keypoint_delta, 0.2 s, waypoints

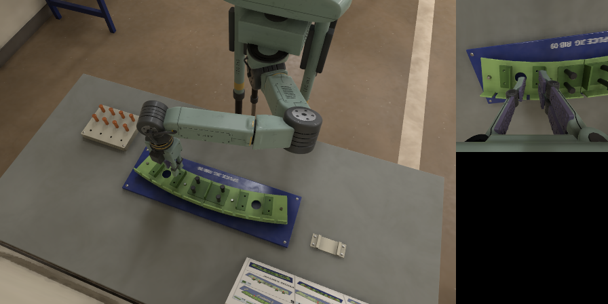R -197 868 449, 1 100 0, 88 -1 -47, 24. Base. Camera 1823, -3 87 50, 100 3 0

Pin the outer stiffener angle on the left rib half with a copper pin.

R463496538499500499500500501 B500500500
